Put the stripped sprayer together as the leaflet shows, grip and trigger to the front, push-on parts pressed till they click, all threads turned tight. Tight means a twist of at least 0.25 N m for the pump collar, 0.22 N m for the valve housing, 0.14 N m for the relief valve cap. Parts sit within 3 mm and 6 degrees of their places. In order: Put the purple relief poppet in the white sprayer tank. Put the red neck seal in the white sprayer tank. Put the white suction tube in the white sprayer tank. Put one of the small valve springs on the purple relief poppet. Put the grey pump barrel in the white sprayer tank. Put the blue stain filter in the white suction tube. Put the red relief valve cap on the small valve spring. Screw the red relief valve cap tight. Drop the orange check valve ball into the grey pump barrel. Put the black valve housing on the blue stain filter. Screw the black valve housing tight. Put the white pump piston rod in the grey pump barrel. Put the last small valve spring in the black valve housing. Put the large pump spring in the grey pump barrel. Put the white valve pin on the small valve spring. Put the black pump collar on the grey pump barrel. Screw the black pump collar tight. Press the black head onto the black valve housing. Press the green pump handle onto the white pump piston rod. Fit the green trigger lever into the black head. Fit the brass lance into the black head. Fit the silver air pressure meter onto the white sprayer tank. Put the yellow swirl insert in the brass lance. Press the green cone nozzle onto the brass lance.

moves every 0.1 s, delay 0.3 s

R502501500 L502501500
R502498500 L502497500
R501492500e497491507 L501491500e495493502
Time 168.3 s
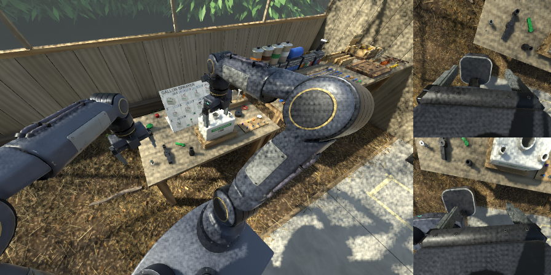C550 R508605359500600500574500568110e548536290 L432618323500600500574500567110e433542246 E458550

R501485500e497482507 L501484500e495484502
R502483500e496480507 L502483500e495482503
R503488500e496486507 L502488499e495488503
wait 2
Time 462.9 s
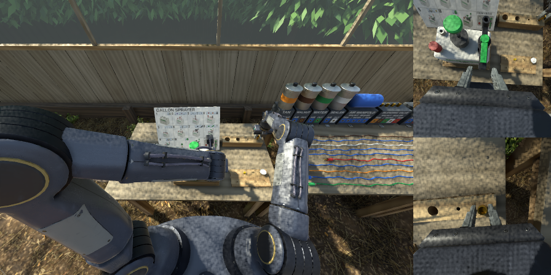C549 R586684405500598521600500499021e571589325 L501633322501587550600500498044e444534268 E500549

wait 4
R500480499 L499507503
R498462498 L499515508
R491455495 L499518509e513504516
R481460489 L500517509
R466463483 L500514508
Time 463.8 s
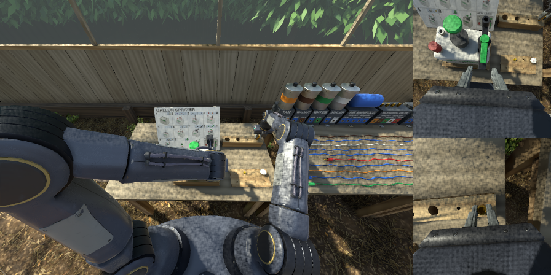C549 R586682405500598521600500499020e571588325 L501634323501587550600500498044e444534268 E500549

R459466477 L499510505
R457468475 L499505502
R456468475 L499501500501500500460
R455468475 L499499499501500500460
R455468475 L499499499500500500460
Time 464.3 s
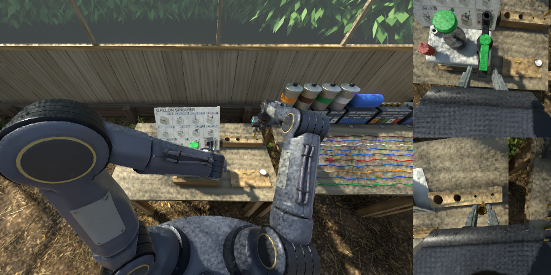C549 R574661399500598521600500499020e565569316 L501642327501587550600500498044e451536275 E500549

R455468475
R455468475 L500499499500500500463
R455468475
R455469475
R455468474
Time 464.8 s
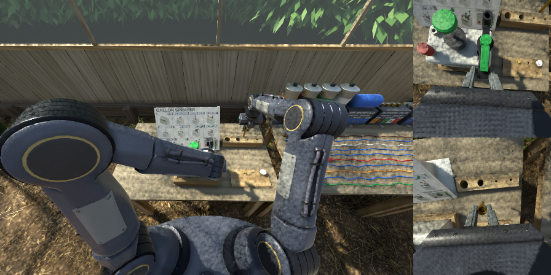C549 R551645386500598521600500499020e555552304 L501643328501586550600500498023e451536275 E500549

R457469475
R457469475
R456469475
R455469475
R457474476
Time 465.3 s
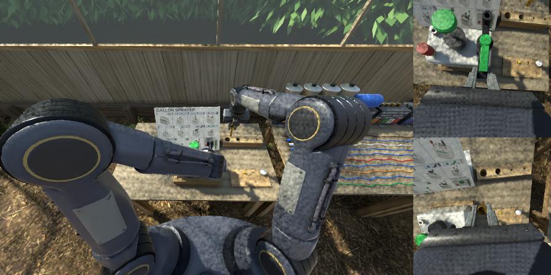C549 R527628373500598521600500499020e548543291 L501643328501586550600500498021e451536275 E500549

R464486480
R475499485
R486504491
R494502496
hold
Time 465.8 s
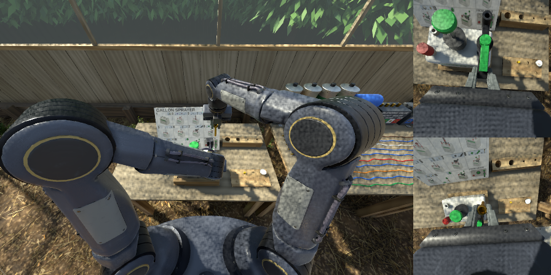C549 R506615362500598521600500499020e542539282 L501643328501586550600500498021e452536275 E500549

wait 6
R500500499
hold
hold
hold
hold
hold
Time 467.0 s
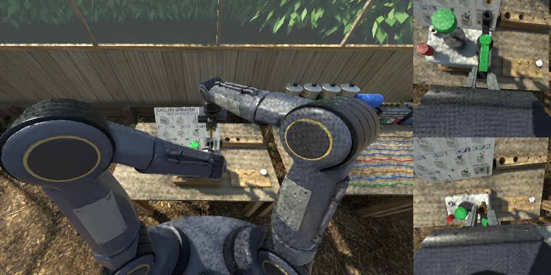C549 R502617359500598521600500499020e540539282 L501643328501586550600500498021e451536275 E500549

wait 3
R501502491499500502500
R502505485499500503500
R501505489
R500503495499500501500
R499503499
R500504499
R500505499
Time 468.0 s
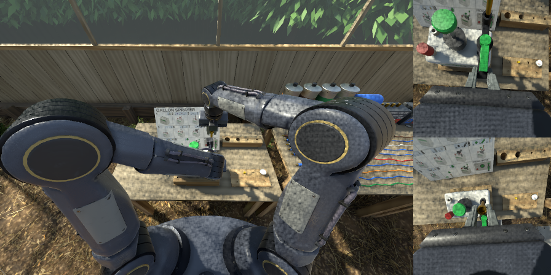C549 R502619356497598520600503499020e543538280 L501643328501586550600500498021e451536275 E500549

R500505499
R500506499
R500505499
hold
R500500499
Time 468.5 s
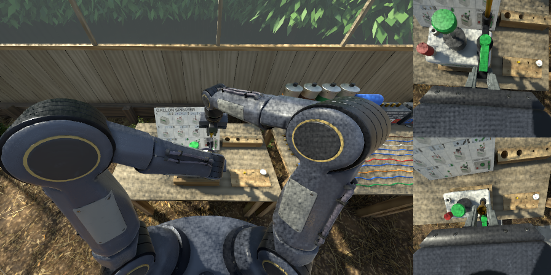C549 R502621356497598519600503499020e542538281 L501643328501586550600500498021e451536275 E500549

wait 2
R500504499 L499502499
R500508499 L499505499
R500510499 L500508499
R500513499500500500500 L499510499
R500514499
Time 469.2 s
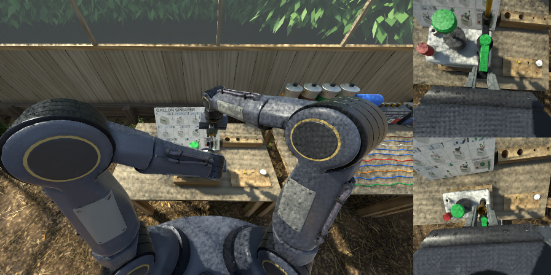C549 R502623356497598519600503499020e542538282 L501643328501586551600500498021e451536275 E500549

L499510499
hold
hold
R501503499 L499504499
R501496499 L499499499
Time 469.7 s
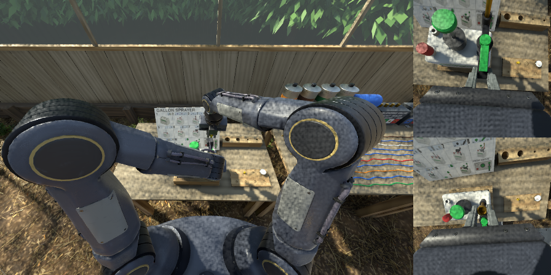C549 R502624357497598522600503499020e542538283 L502643329501586552600499498021e452536276 E500549

R501495498
R500494498 L499499499
hold
hold
hold
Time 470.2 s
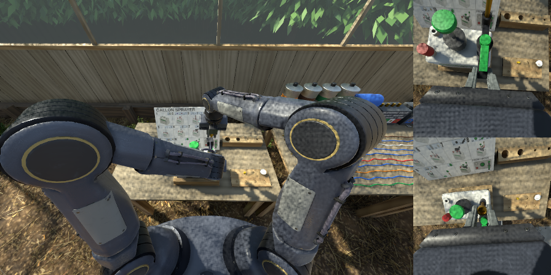C549 R502624356497598520600503499020e542538281 L501643328501586551600500498021e452536275 E500549

R500500499
R500503499500500500511 L500500498498499500523
R500503499 L500500499
hold
hold
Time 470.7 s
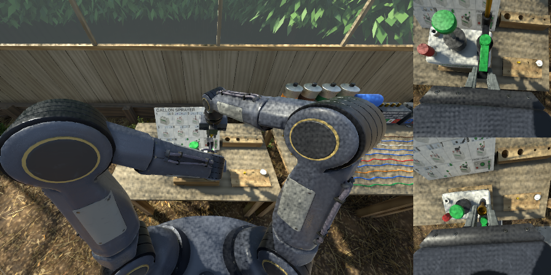C549 R502624356497598519600503499020e542538282 L501643328501586551600500498021e451536275 E500549

L500500499500500499500
hold
hold
hold
hold
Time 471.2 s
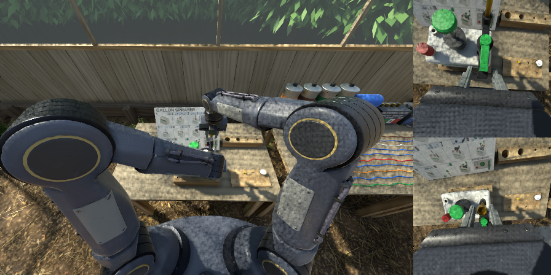C549 R502625356497598520600503499031e542538282 L501643328501587550600500498044e451536275 E500549

hold
L501499500
L502499500
hold
L500500499
hold
R500497499500500500529 L499498498
R500484499 L500487492
R503471498500499500500 L498475486
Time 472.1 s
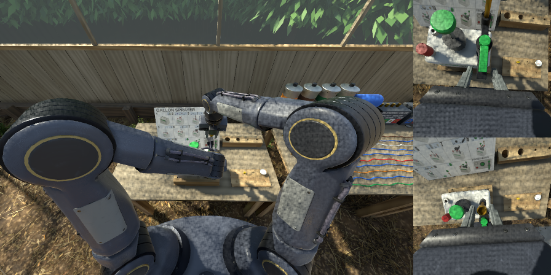C549 R502625356497598520600503499031e542538282 L502643328501587550600499498044e451536275 E500549

R519470496499494500500 L490468486499500500500
R536479494498489499500 L478469492497500500500
R545498493497487499500 L464478502495500500500
R547515493497487499500 L451488508494500500500
R544531493497488498500 L445501510493499501500
